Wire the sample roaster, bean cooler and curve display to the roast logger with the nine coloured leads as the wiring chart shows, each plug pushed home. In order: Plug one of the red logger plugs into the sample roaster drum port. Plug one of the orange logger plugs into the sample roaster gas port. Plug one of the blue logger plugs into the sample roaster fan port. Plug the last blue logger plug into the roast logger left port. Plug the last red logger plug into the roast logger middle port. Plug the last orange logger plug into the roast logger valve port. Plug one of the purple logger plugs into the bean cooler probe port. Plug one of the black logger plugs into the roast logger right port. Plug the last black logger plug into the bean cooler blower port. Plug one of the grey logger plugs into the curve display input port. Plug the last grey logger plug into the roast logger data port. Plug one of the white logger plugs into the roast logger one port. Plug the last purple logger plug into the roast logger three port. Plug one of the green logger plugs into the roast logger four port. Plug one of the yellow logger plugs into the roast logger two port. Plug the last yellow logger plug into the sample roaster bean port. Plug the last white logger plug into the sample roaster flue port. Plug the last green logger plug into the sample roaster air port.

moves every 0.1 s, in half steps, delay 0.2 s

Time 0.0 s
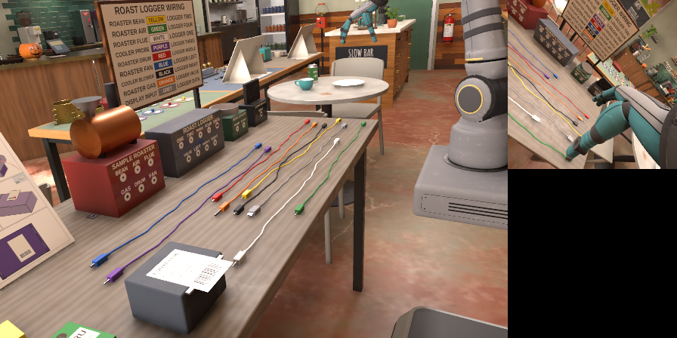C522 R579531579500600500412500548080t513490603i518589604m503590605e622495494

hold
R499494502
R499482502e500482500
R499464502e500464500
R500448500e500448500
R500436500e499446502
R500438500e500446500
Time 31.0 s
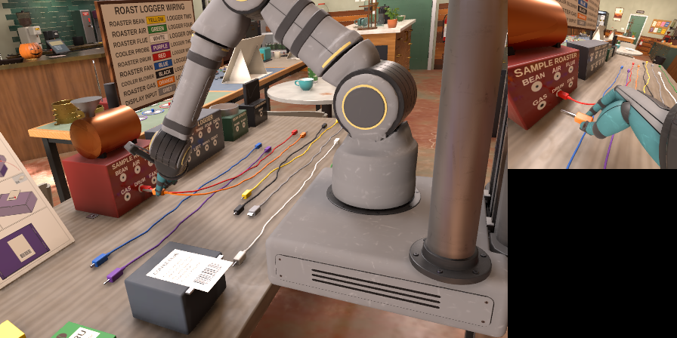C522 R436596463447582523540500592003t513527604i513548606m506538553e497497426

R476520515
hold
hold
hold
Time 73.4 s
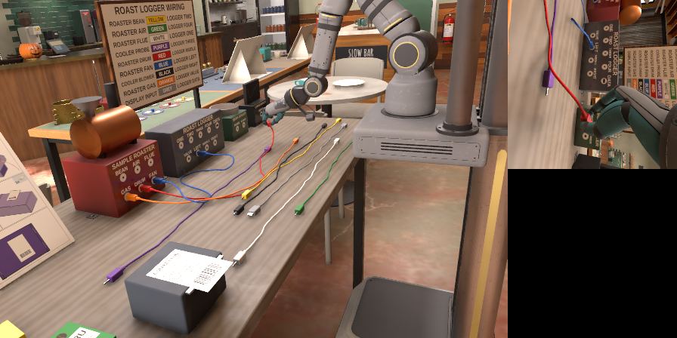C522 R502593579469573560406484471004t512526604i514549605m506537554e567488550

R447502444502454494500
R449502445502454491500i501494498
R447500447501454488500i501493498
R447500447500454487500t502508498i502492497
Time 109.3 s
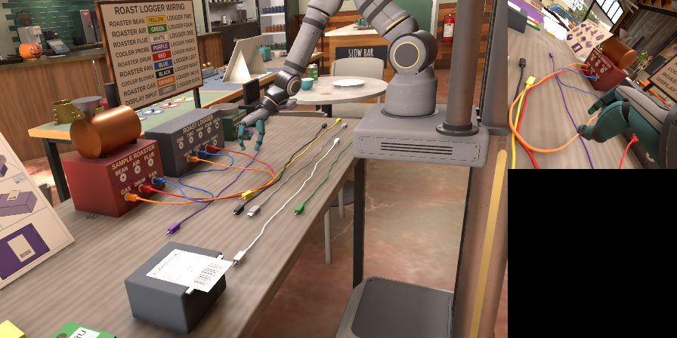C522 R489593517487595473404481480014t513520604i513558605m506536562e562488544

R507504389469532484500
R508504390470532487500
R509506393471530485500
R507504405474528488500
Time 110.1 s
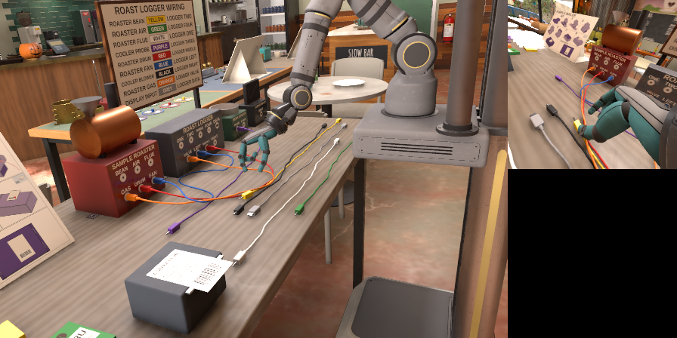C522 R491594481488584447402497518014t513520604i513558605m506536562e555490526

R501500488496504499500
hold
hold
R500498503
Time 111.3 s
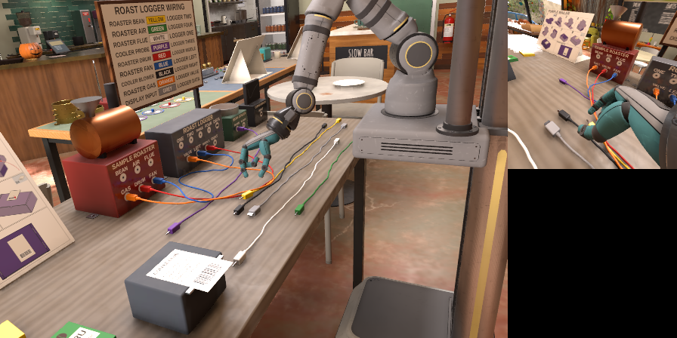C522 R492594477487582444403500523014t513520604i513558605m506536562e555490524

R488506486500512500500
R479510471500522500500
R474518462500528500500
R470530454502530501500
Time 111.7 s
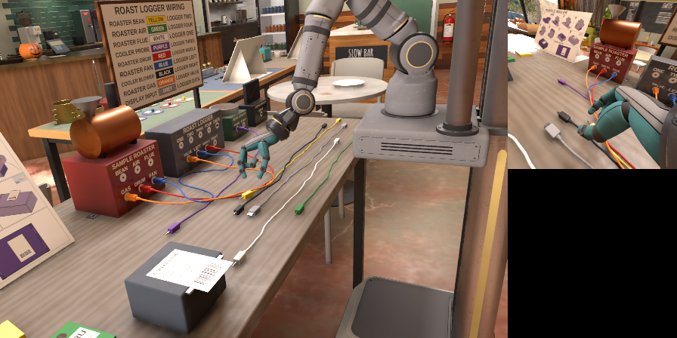C522 R490595475484582445404500528014t513520604i513558605m506536562e554491520

R469542451502526501500
R474552458502518501500
R481554465
R487548477500504500500
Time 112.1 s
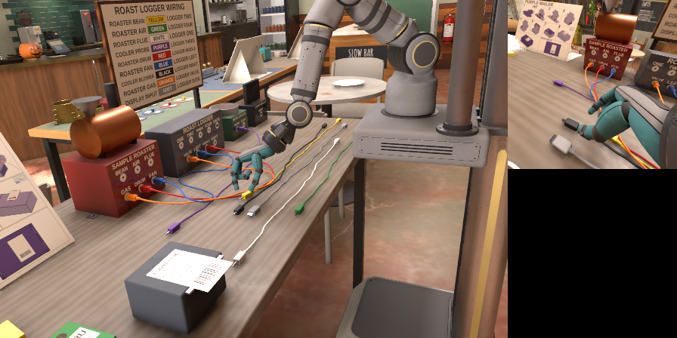C522 R485602467476582448409500542014t513520604i513558605m506536562e551497509

R492538484
R496524492
hold
hold
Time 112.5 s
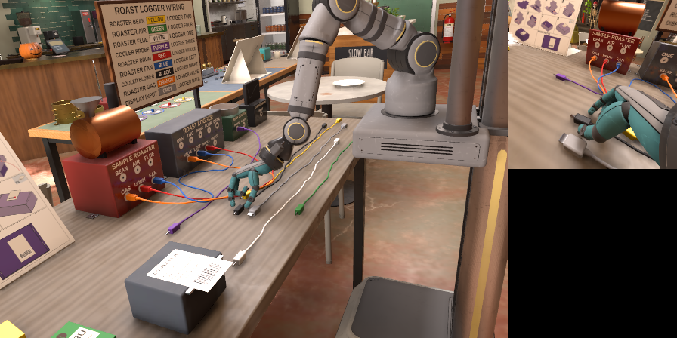C522 R483609463475582449410500544014t513520604i513558605m506536562e547504505

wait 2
Rt499504500i500496500
R500500500
Ri500495500
R499502502t500503500i500495500
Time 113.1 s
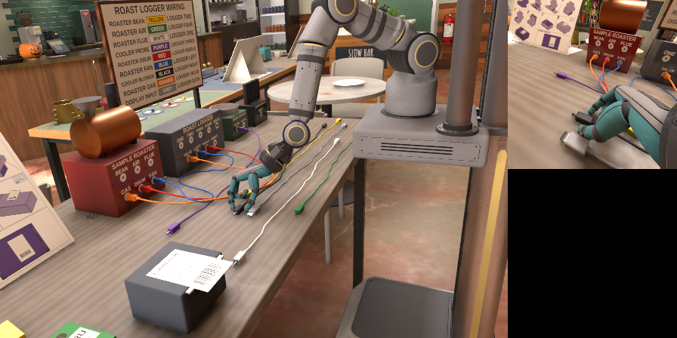C522 R483609463475582448410500544012t513522604i513557605m506536562e547504505

R499500502i500495500
R500498503t500503500i500495500
R500496503i501495500
R500492503t500503500
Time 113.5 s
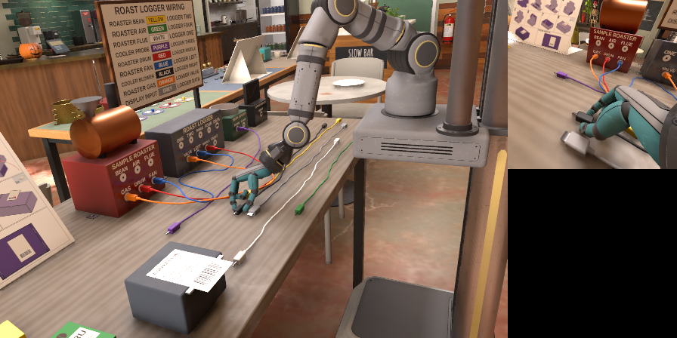C522 R483610463475582448410500544006t513525604i513551605m506536562e547505505

R500480503i501495498
R500462503t501508498i501491497m500500498
R500438503500502500500t502513496i502487495m500500497
R500420510500504500500i502489496
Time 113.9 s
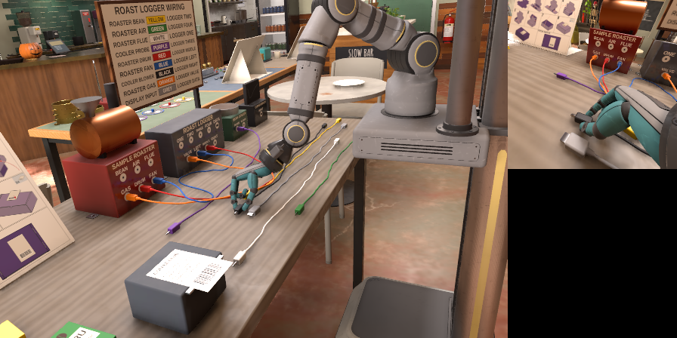C522 R483607463475582448410500544004t512525605i513548605m506536562e548503505

R500418533500516500500t501514495i502487495m500500497
R499432560500528500500m500500497
R501458584500538500500
R499480597500544500500t502513496m500500497
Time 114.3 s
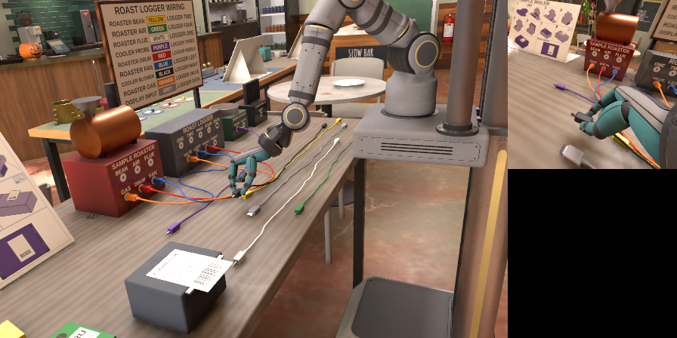C522 R482596466472582450412500548003t513527604i513548605m506536559e555493506

R498494604500548500500
R497500606500550500500
R500502606500550500500m500500498
R500502606501550498500
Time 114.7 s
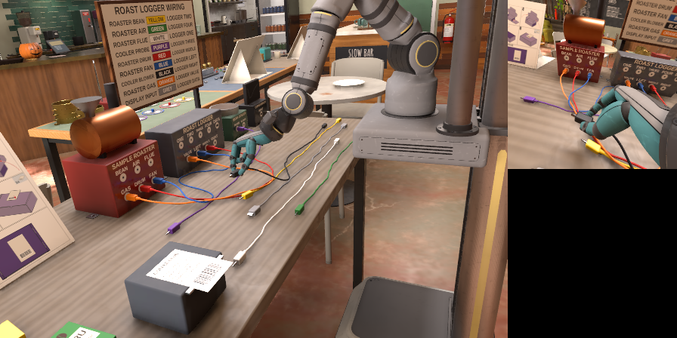C522 R482592482461582458427500568003t513527604i513548605m506536556e558490508

R500502606501548498500e500500503
R498502604501548498500m500501498
R498502604500548500500
R498502604500550500500
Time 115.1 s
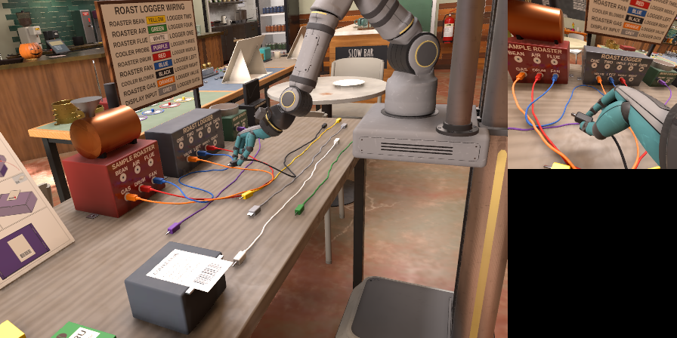C522 R481593502450582472452500588003t513527604i513548605m506537554e558489509

R498502604500550500500
R498502604500550500500
R497500603500548500500
R497500603500548500500
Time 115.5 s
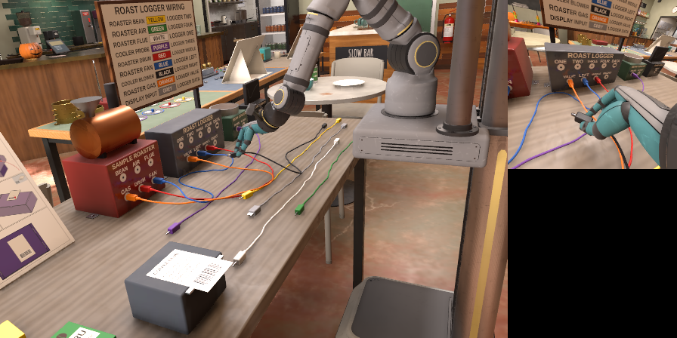C522 R481593517445582486476501597003t513527604i513548605m506537553e556491511

R497500603501548498500
R497502603501550498500
R497502603500550500500
R494504604500550500500
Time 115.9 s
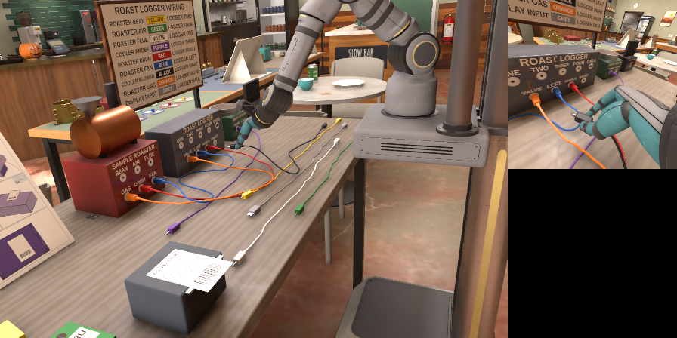C522 R480593535443582502504500600003t513527604i513548605m506537553e553493515

R489506603502546501500
R483512598500544500500
R470524582500532500500
R459534564500520500500
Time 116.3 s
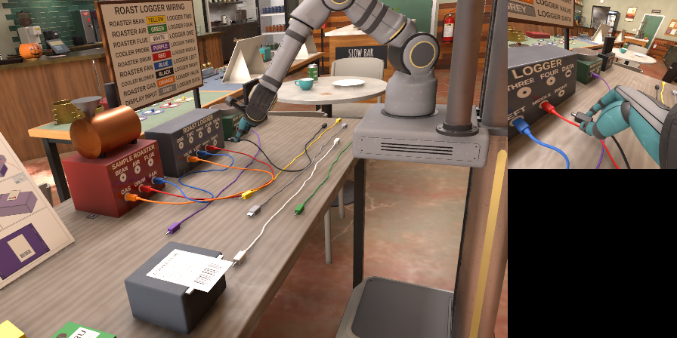C522 R479594553446582518531500595003t513527604i513548605m506537553e548498521

R454536543
R461532528
R476520515
hold
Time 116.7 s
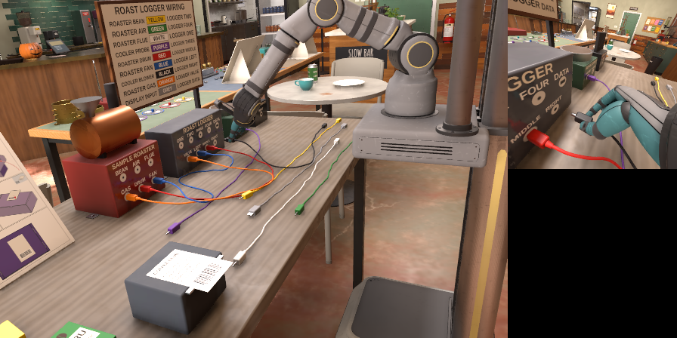C522 R472599563449582524543500590003t513527604i513548605m506537553e542508525

hold
hold
hold
hold
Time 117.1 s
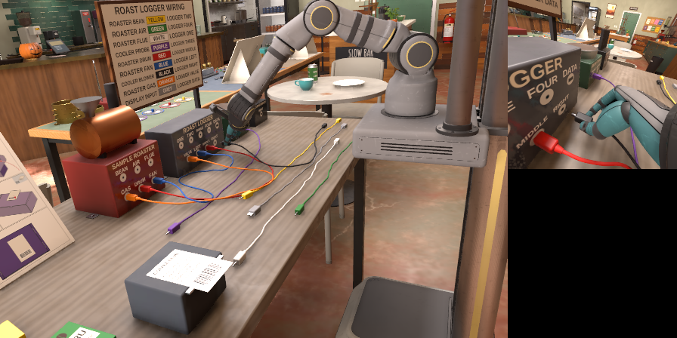C522 R470601564448582524542500591003t513527604i513548605m506537553e541510525

hold
R500500500
hold
R500500500500502500500
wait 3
R492498507
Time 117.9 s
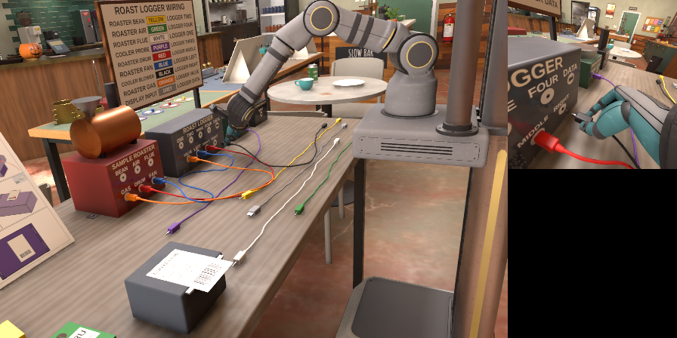C522 R470601564448582525543500590003t513527604i513548605m506537553e541510525

R483500515498502499500
R477500517
R478500516
R480498513
R484498511
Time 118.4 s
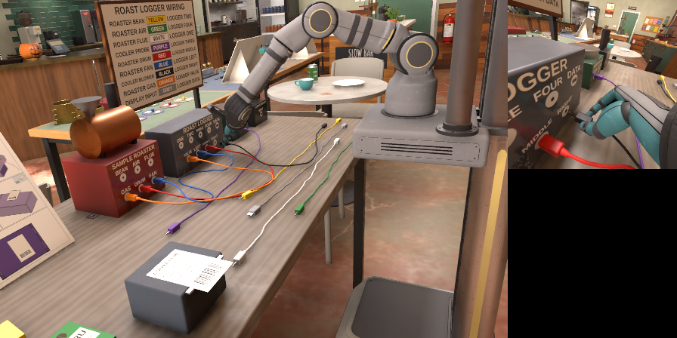C522 R467602566449583525544500590003t513527604i513548605m506537553e540513527

hold
hold
R496498502
hold
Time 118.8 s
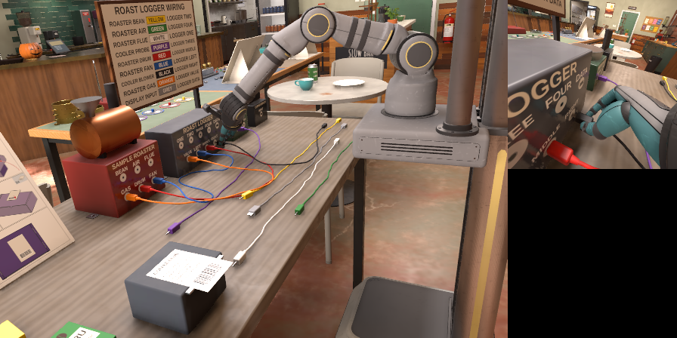C522 R465602567449583525544500590003t512527604i513548605m506537553e540514527

hold
R493498502t504517495i503485494
R490498503t505525490i505477489
R488498503t505527488i505475487
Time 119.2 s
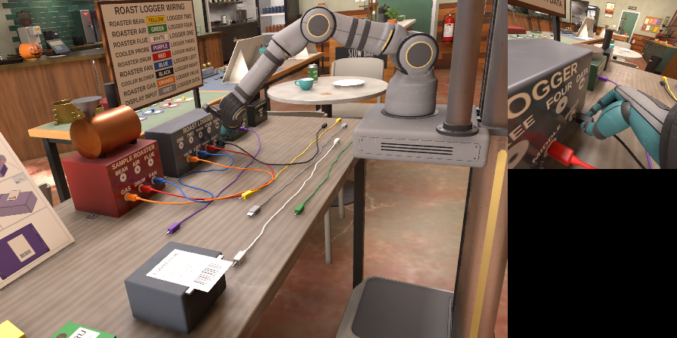C522 R465601567449583525544500590003t512527604i513548605m506537553e540515527

R485498503i505473486
R485500503
R484500505
R484500505
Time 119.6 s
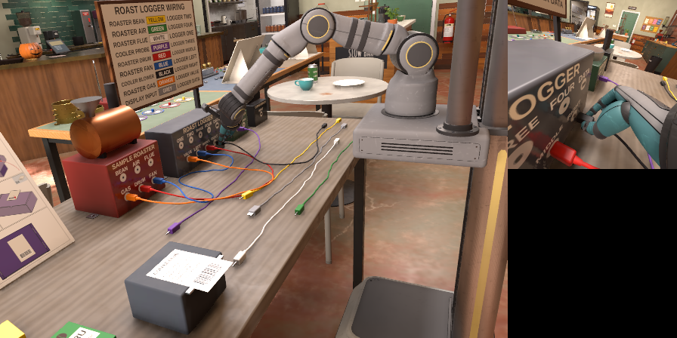C522 R464601567450583525544500590002t511529604i513549605m506537553e539516528

R481500505
R480500507
R480500507
R481500508
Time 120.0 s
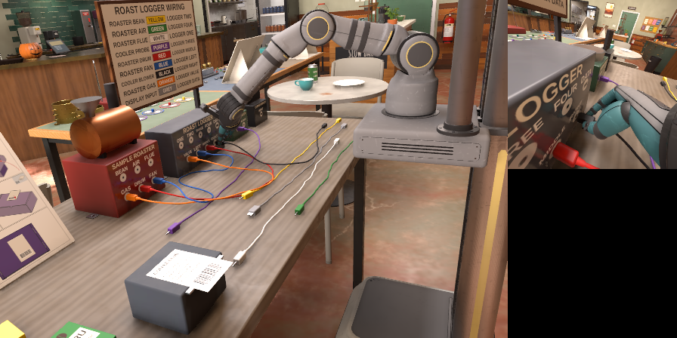C522 R463601568450583525544500590001t511529603i513549606m506537553e539517528

R481500508t508524489
R481500505t506524490i506471485
R482502501
R484502501
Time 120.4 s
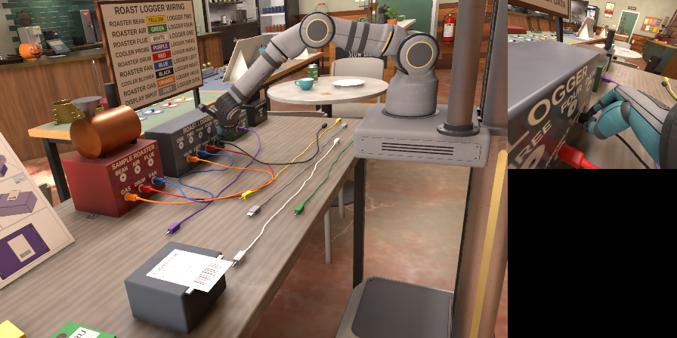C522 R462601568450583525545500590001t508530603i513549606m506537553e539518528

R490502503
hold
hold
hold
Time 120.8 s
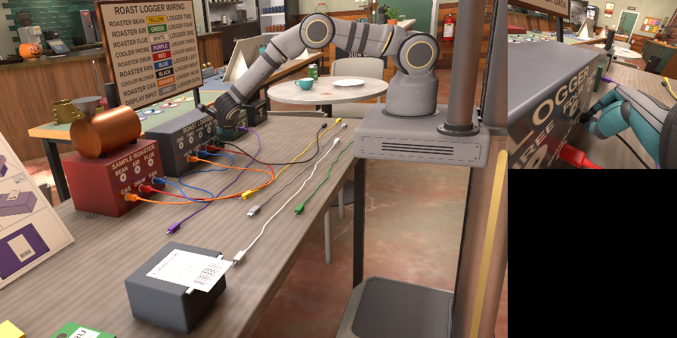C522 R462601568450583525545500589001t507530603i513550606m506537553e539518528

R492502504t506518493i504477490
Rt502506498i501492497
R494502505t500499500i500501500
R495502506t500499500
R501502506t501498500i500501500
R505498504t501498500i500502500
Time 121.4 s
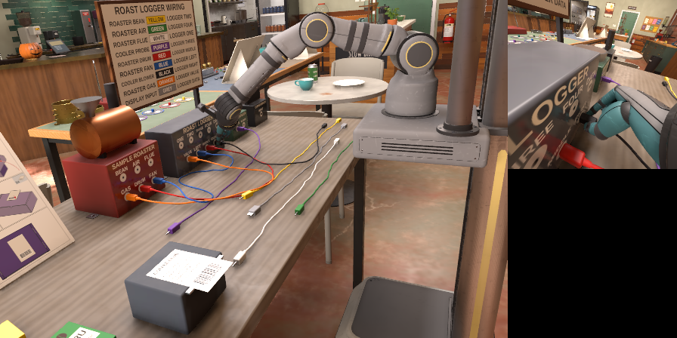C522 R461601568449583525544500590003t507529603i513552606m506537553e539518528

R510486500t501495500i499506499m500500501
R516472495t504491501i500507499m500498503
R529452489501498498500t505491501i500505499m500499506
R539440482501496496500t504496501
